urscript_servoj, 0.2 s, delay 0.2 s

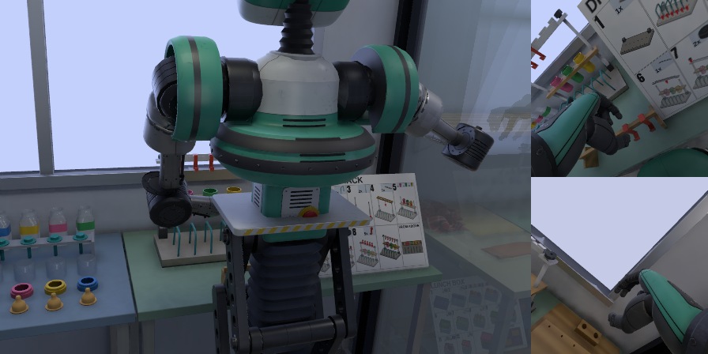R joints -4 63 3 117 48 -42 19, 510 -335 356, 40 7 -91, 90 16 41, 38, tips 15 20 124, 24 73 126, 7 73 125, -9 40 66, -21 39 60. L joints 25 6 -90 96 -13 -91 90, 253 -118 92, 1 1 -100, -100 -1 -1, 18, tips 15 -24 124, 16 -70 125, 6 -44 74, -10 -40 66, -22 -39 59. Torso joints 440. Base. Camera -945 391 724, 89 -33 -31, -32 -94 6
servoj([-0.0666, 1.0946, 0.0524, 2.0389, 0.8422, -0.7267, 0.3273]) # right
rq_move(154) # right
set_thumb([0.015, 0.020, 0.124]) # right
set_index([0.024, 0.073, 0.126]) # right
set_middle([0.007, 0.073, 0.125]) # right
set_ring([-0.009, 0.040, 0.066]) # right
set_little([-0.021, 0.039, 0.060]) # right
servoj([0.4332, 0.1064, -1.5670, 1.6821, -0.2227, -1.5881, 1.5709]) # left
rq_move(206) # left
set_thumb([0.015, -0.024, 0.124]) # left
set_index([0.016, -0.070, 0.125]) # left
set_middle([0.006, -0.044, 0.074]) # left
set_ring([-0.010, -0.040, 0.066]) # left
set_little([-0.022, -0.039, 0.059]) # left
set_torso([0.440])
set_base([0.000, 0.000, 0.0000])

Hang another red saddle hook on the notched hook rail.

servoj([-0.0656, 1.0937, 0.0506, 2.0380, 0.8413, -0.7261, 0.3270]) # right
set_middle([0.007, 0.074, 0.125]) # right
set_ring([-0.010, 0.040, 0.066]) # right
servoj([0.4476, 0.1305, -1.5799, 1.6626, -0.1983, -1.5360, 1.5815]) # left
rq_move(208) # left
set_index([0.015, -0.070, 0.125]) # left
set_ring([-0.010, -0.040, 0.065]) # left
set_little([-0.021, -0.039, 0.059]) # left
